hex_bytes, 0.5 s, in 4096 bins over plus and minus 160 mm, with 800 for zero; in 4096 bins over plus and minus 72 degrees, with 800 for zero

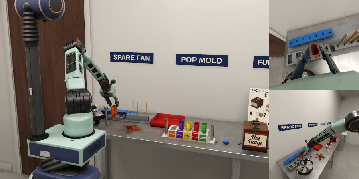R -150 501 1893, 20 75 63, 95 0 -30, 42. Base. Camera 615, 0 20 98, 100 0 0

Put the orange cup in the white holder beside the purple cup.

7B180387F800800800B1F800800800
